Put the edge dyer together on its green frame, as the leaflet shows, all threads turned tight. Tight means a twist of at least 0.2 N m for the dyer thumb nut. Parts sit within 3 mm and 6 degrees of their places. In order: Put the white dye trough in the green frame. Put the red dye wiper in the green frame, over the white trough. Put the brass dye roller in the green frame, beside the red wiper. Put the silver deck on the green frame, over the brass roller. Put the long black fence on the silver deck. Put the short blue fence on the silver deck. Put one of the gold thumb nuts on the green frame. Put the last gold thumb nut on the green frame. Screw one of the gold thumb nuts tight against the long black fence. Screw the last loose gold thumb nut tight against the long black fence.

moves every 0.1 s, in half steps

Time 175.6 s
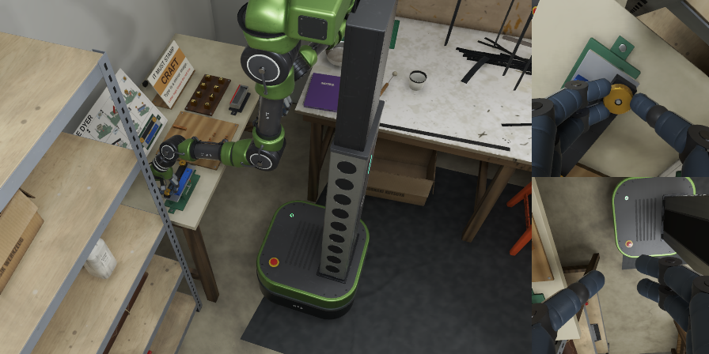C554 R488832564500600500595500468027t500478646i512521647m488522646e555779629 L386876509500600499402500481016t500517645i512484646m488484647e483793486

L503496499502484501500t500497499i500502499m500503499
L503496497503450499500t500501500i500499500m500499500
L503498497503410499500t500502500i500498500m500498500
L503498497502374501500t500503500i500496500m500497500
L503500497499356502500t500503499i500496500m500497499
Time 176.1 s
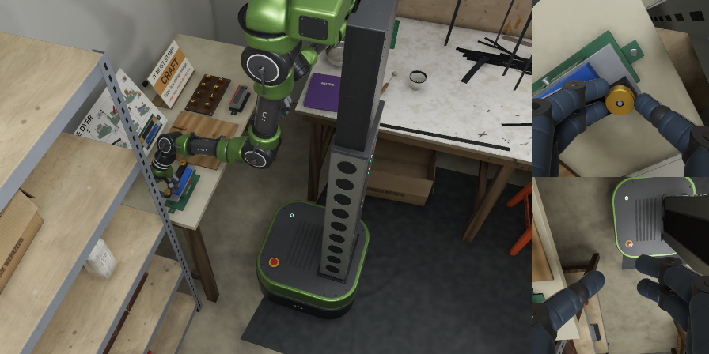C554 R489832564500600500595500468027t500478646i512521647m488522646e555779629 L387876509501600501422501438022t500521646i512481646m488481647e479792488

L501500498499348502500
L501498498497346501500t500501500m500497500
L503498499498344499500
L503498499498344499500i500499500
L504498499501344498500
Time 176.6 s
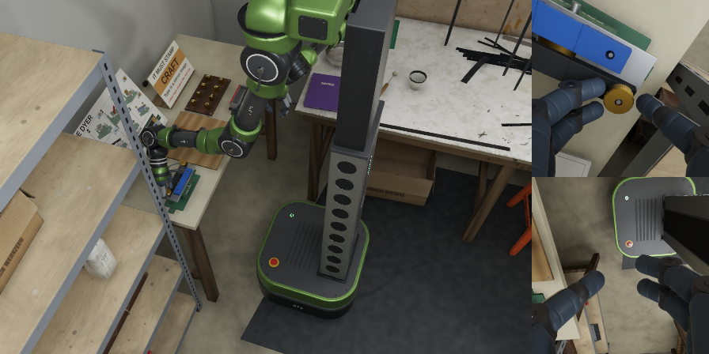C554 R488832564500600500595500468027t500478646i512521647m488522646e555779629 L387876509499600501505501400026t500522645i512479646m488478647e462788495

L504498499501346498500t500501500
L504498499501346498500
L504498499499346497500
L504498499501346498500
L504498499501348498500
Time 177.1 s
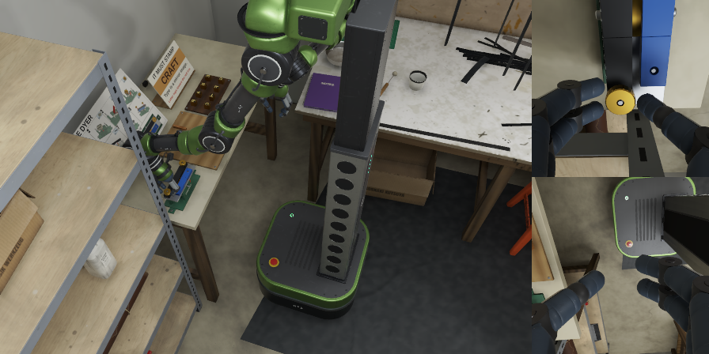C554 R488832564500600500595500468027t500478646i512521647m488522646e555779629 L387876510499600500594501466028t500523645i512478646m488478647e448782496

L505496498501384498500
L505496498501430498500
L505498498501470498500
hold
hold
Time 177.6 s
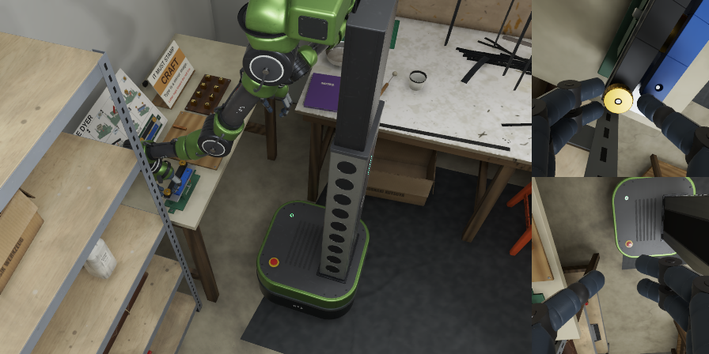C554 R489832564500600500595500468027t500478646i512521647m488522646e555779629 L387876509500600500600500506028t500523645i512478646m488478647e448782493

hold
Lt500495500i500504500m500505500
hold
Li500504500m500505500
Lt500495500i500504500m500505500
Lt500501500i500504500m500506500
Lt500497499i500502500m500503499
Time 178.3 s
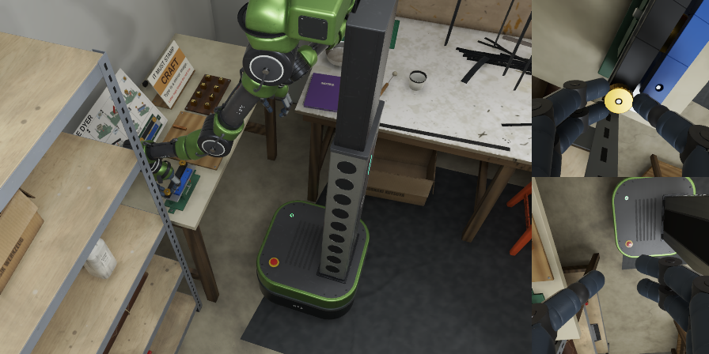C554 R488832564500600500595500468027t500478646i512521647m488522646e555779629 L387876509500600500600500506019t500520646i512483647m488484647e447782492

Lt500487494i500509496m500510495
Lt500476489i500516493m500517492
L504498499500516500500t500473486i500520491m500520490
L503498499500560500500t500475488i500519492m500520491
L503498499500602500500
L501498496500634500500t500477489
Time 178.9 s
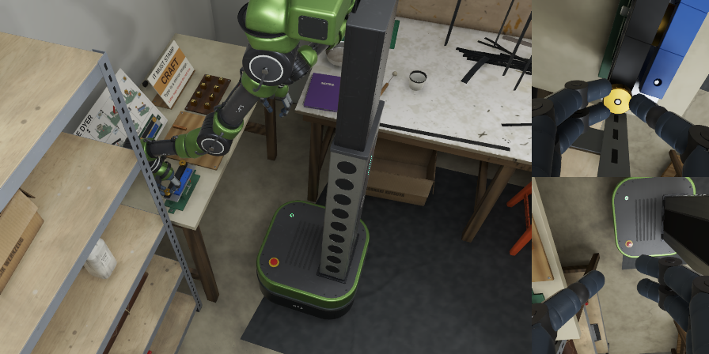C554 R489832564500600500595500468027t500478646i512521647m488522646e555779629 L387876509500600500598500483014t500516644i512484646m488485646e447782494

L501498496500638500500
L501498496500622500500
L501498498499602502500
L501498498499586502500
L504502499500580500500t500480491m500517492
